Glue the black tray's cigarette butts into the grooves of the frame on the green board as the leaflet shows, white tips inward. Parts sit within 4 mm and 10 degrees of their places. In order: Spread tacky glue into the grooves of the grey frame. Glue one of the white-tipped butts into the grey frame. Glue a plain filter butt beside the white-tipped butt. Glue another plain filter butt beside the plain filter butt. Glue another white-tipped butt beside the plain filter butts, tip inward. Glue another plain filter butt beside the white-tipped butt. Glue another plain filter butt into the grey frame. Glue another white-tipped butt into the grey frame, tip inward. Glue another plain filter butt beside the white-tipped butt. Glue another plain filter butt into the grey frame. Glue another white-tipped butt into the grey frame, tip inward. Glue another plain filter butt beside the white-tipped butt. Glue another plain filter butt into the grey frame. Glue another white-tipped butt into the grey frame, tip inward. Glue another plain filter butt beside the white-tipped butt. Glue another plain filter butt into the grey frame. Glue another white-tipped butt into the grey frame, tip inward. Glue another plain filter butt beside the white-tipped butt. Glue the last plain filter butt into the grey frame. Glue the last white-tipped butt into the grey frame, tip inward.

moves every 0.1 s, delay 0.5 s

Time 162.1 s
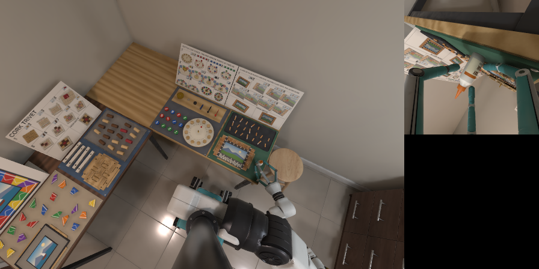C569 R588782313469529591406501467059t500464699i531518700m469518699e614701178

R496501497e491504495
R496501496e494502496
R498499493500500500500i517506500e498497495
R502495488i515506500
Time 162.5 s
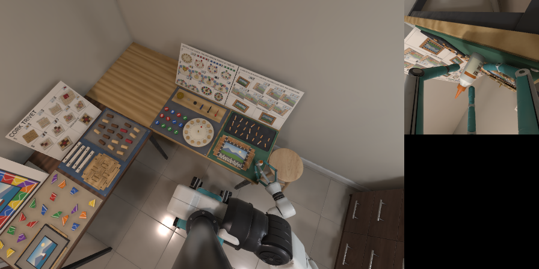C569 R588782313469529591406501467059t500464699i531518700m469518699e608705175

R512485482499499501500i513505500
R524471479497498501500i509502500
R534456490494497503500i502499500
R538446508489498504500i488495500
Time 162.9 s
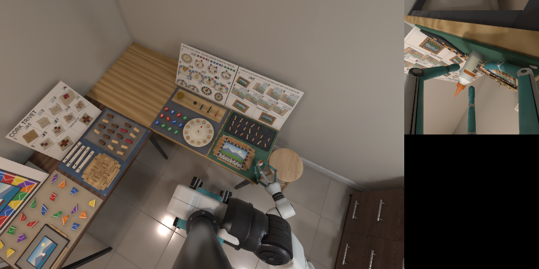C569 R587781312469529591406501467061t500464699i534519700m469518699e605707174

R532447530485499505500i485495500
R522453547482502505500i487496499
R513463553482503504500i494498500
R506475543486504503500
